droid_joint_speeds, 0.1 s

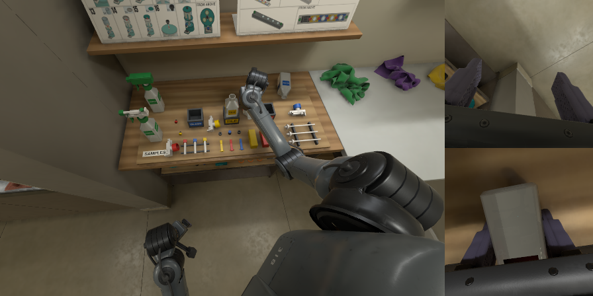R joints 12 20 17 96 49 -98 157, 473 -565 887, 25 -24 -94, -70 -71 0, 56. L joints -10 7 -31 120 3 -107 29, 310 91 798, 0 0 -100, 0 100 0, 94. Torso joints 424. Base. Head -50 65. Camera 199 -47 1535, 28 -33 -90, -77 -64 0

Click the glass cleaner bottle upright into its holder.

[-0.01, 0.00, -0.01, 0.01, 0.03, 0.00, -0.01, 0.51, -0.01, 0.01, 0.00, 0.00, 0.00, 0.00, 0.00, 0.00, 0.001, 0.000, 0.000, 0.00, 0.00, 0.00]
